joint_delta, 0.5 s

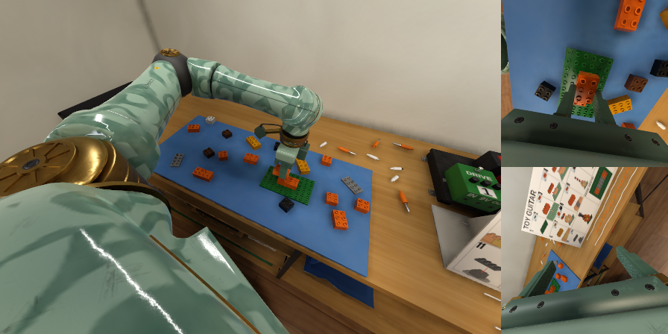R joints 77 117 -38 137 -89 70 -137, 386 -378 297, 64 19 -75, -36 -78 -51, 110. L joints 105 52 -100 116 118 -99 26, 466 227 70, 0 0 -100, 93 36 1, 31. Torso joints 234. Base. Head 47 49. Camera 165 57 465, 44 48 -75, 74 -68 0

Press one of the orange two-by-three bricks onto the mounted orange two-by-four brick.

L486495502498484513493469
